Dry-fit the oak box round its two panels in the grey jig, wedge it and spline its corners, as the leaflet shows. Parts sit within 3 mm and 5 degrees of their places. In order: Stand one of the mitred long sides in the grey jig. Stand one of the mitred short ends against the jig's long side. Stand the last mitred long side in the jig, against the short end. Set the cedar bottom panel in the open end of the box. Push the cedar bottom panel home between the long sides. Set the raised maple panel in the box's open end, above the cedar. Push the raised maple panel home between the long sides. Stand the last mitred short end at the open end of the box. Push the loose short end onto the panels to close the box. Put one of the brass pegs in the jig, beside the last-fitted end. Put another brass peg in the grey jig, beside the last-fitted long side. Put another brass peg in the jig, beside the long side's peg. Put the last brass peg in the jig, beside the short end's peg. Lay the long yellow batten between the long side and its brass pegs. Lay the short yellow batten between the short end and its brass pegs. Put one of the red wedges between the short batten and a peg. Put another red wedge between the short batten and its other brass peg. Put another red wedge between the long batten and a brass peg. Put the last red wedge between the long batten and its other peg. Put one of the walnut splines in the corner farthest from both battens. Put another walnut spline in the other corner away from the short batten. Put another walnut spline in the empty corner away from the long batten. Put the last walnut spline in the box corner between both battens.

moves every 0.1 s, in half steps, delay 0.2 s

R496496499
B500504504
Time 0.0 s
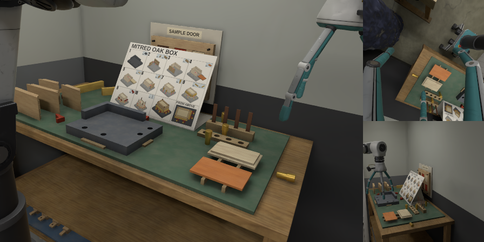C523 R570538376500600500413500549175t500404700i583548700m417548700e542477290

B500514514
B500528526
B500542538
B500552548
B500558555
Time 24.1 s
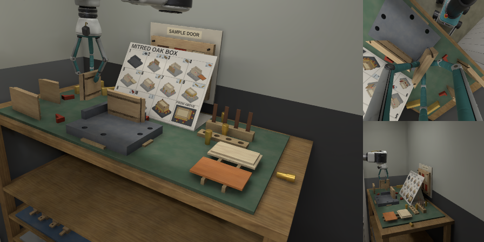C523 R428565495500600501407499537025t500483700i517510700m483510701e495490433

R500550494
hold
hold
hold
hold
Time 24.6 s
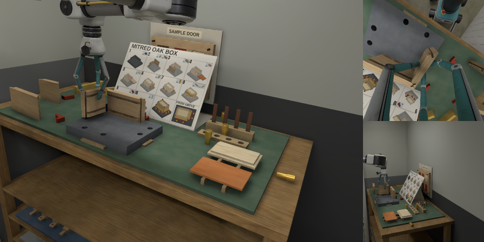C523 R431579492500600500413500549025t500483700i517510700m483510701e497495429

hold
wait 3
R498504506503500499500
R498510512505500498500
R498514518507500498500
R500514519507500498500
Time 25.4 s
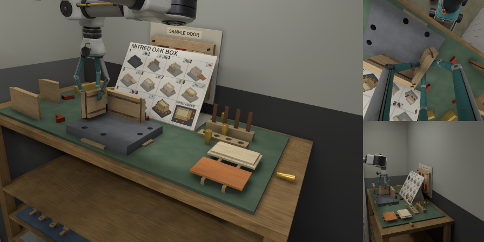C523 R431580492500600501413500549025t500483700i517510700m483510701e497496429

R499512516
R501506511
R498502506
hold
hold
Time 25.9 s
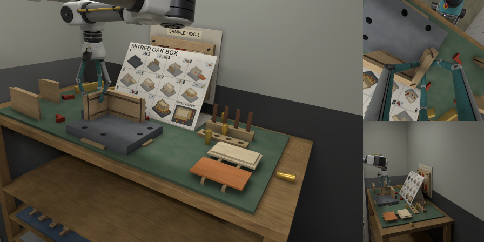C523 R432583496501600504413499549025t500483700i517510700m483510701e496497430

hold
Rt500501500i500501500m500500499
Rt500501500i499500500m499500500
Rt500499500i501500500m499500500
R498494499t500499500i502500500m498500500
R498476499t500498500i503500500m498501500
R499450497t500498500i503501500m497501500
R494420498500502500500t500492500i507504500m494503500
R485404499500508500500t500491499i507504500m494503499
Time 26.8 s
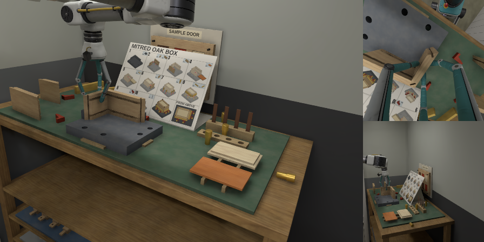C523 R432582497501600504413499549030t500480700i520511700m481512701e496497431

R450426504499532502500t500494499i504503500m496502499
R411462512499556502500i500500499e461490559
R382494519499576504500i499499500e441502581
R368510522499586504500
R364518521499590504500
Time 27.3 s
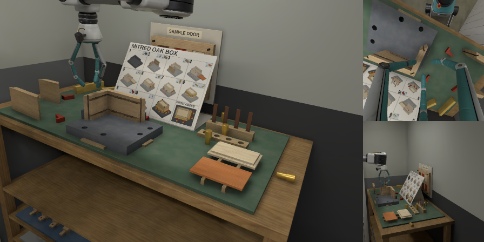C523 R426568497500600504420498560046t500471700i526515700m474515700e494492435

R363518519499590504500m501500500
R365518519499590502500
R364518521499590502500
R364520521499590502500
R365520519499590504500e396526562
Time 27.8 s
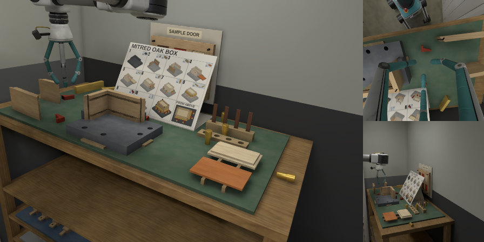C523 R399572502501600502469498595046t500471700i526514700m475515700e477496453

R366518520499588502500
R373516518499584502500
R394514514499572502500
R416510510501556503500
R449506506502534501500
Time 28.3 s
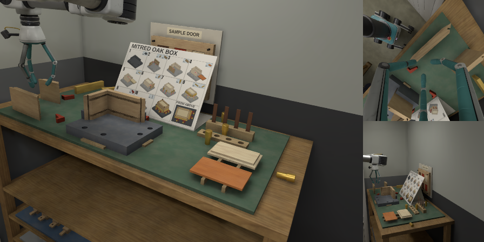C523 R373576506501600500530500595045t500471700i526514700m475515700e455501467

R474502502
hold
hold
hold
hold
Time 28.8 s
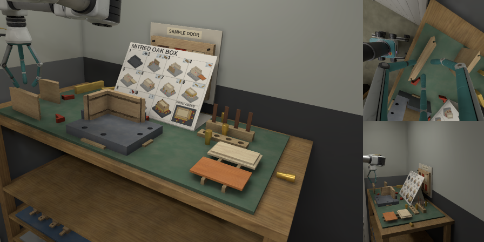C523 R362577508501600500553499585045t500471700i526514700m475515700e445504470

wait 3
R497516497
R497532497
R497552497
R496560499499500502500
R497560497
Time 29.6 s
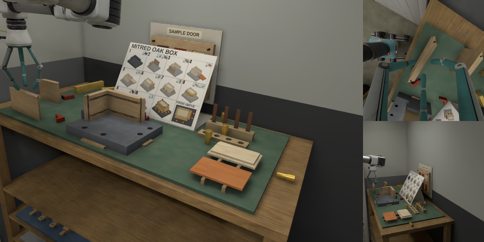C523 R362580508500600501553499585045t500471700i526514700m475515700e445505469

R496550499e498522495
R497532497500502500500
hold
hold
R498500499500500500500
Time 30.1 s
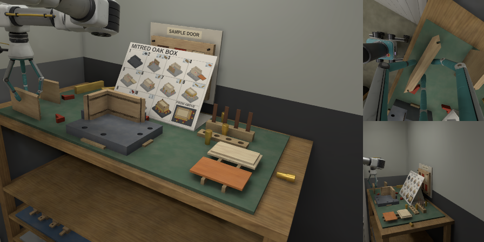C523 R362591508500600500553500585045t500471700i526514700m475515700e444511468

R498498499
hold
Rt500510501i492496500m508495500
hold
Rt500511500
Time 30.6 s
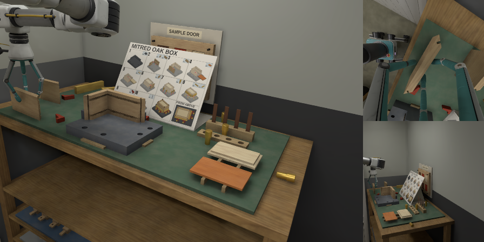C523 R362591508500600500553500585045t500471700i525514700m475514700e444511468

hold
Rt500507498
Rt500509497i498498499m502498499
Rt500511497i497496499m502496499
Rt500511496i496494498m502494498
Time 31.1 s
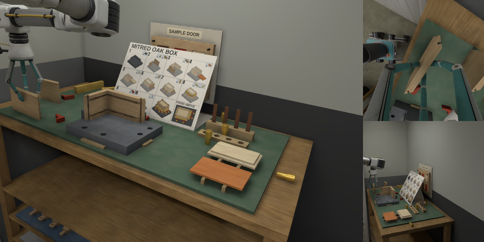C523 R362591508500600500553500585027t500483700i518512700m482512700e444511468

Ri496492498m503492498
Ri495490497m503490498
hold
hold
R499472497
R501444496
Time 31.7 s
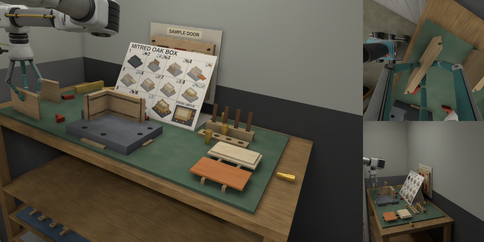C523 R362591508500600500553500585025t500483699i517511699m482510699e444511468

R515416488
R536406476
R569424458500498500500
R600452443e603476457
R617476434e622480440
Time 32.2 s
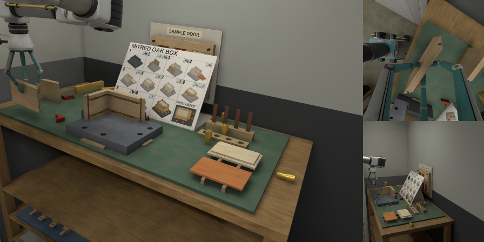C523 R364581507500600500553500585025t500483699i517511699m482510699e448506468

R628488429498498499500
R628492428498496499500
R626492427
R624492426498496499500
R624492428
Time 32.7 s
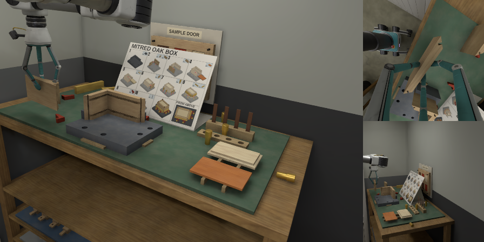C523 R387575495499600500552500586025t500483699i517511699m482510699e471502457

R626492429
R626492429498498499500e598478373
R629494432e590474366
R629496436498496499500e582472359
R632500454e567476364
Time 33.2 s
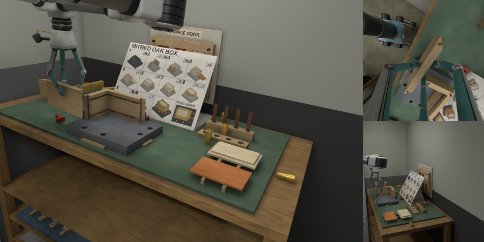C523 R413574481499600500550501586025t500483699i517511699m482510699e493500435

R628508472e553478376
R599524487
R567536495
R532530498501500498500
R513516500
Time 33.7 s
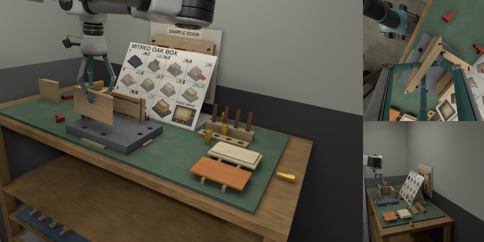C523 R439575472498600499549501587025t500483699i517511699m482510699e506495410

hold
hold
hold
hold
hold
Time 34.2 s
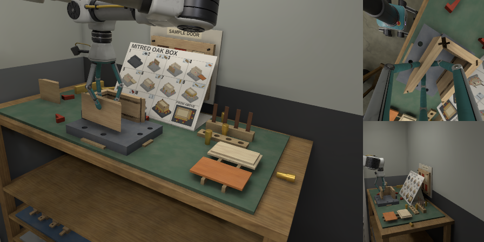C523 R444580472499600500549501587025t500483699i517511699m482510699e507496407

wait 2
R498502506501498498500
R498508512
R499514516501496496500
R498516518501496496500
R499512515503496497500
R501506511
hold
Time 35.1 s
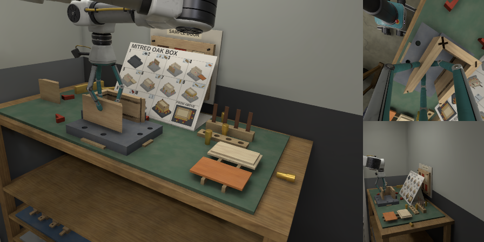C523 R444582475501600500547500588025t500483699i517511699m482510699e506498409

hold
R498498499
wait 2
R496498499t500501500i500499500m501500500
Rt500501500i500500501m500500501
Rt500499500i501500500m499500500
Rt500499500i501500500m498500500
Rt500498499i502501499m497501499
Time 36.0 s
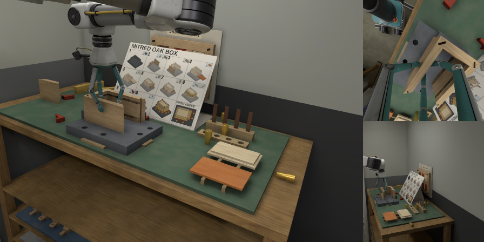C523 R444583476501600501546498589028t500481700i518512700m482511700e505498410

Rt500498500i503501500m497501500
Rt500490500i508504500m493504500
Rt500486500i512506500m489506500
Rt500483500i515508500m486508500
Rt500484500i515508500m486508500
Rt500483500i515508500m486509500
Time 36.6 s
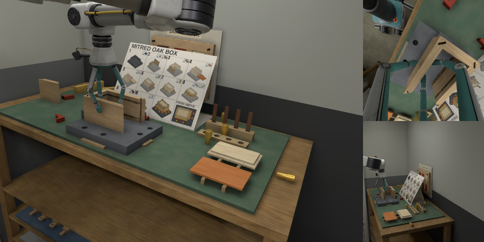C523 R444583476501600501546498589048t500471700i526516699m473515700e505498410

Rt500484500i515508500m485509500
Rt500484500i515508500m485509500
Rt500485500i513508500m487507500
Ri509505500m493504500
Ri507504500
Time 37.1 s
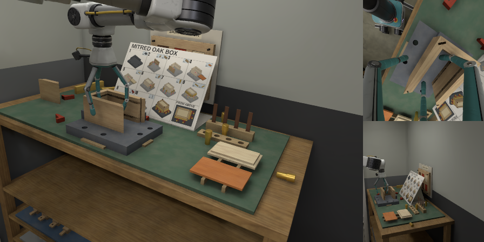C523 R444583476501600501546498589103t500443700i550529700m449530700e505498410

hold
Ri504502499
Ri504501499
hold
R498486499
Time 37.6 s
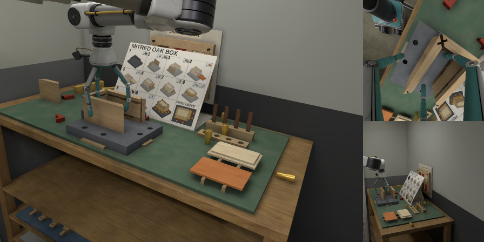C523 R444583476501600501546498589121t500433700i558534700m442533700e506498410

R499462497
R497432497i500500499
R497404497i497499500
R510400489498494499500
R539416473498482499500
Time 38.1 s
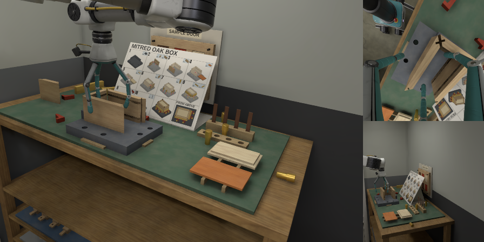C523 R444579476501600501546498589123t500433700i561535699m442533700e506497409

R569448454498470499500
R593482439498460499500
R606508431498454499500
R610522426498450499500
R612526424499448497500
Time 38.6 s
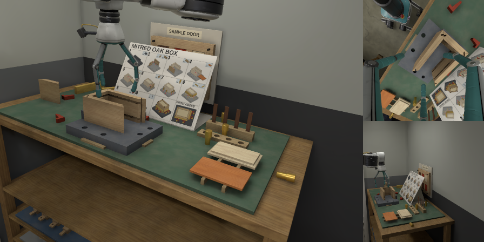C523 R453565471501600501534499594121t500433700i559534699m442533700e509491398

R612526424499448497500
R614526425499450497500
R614526427498450499500
R614528427498448499500e484480391
R614526425498448499500e479482400
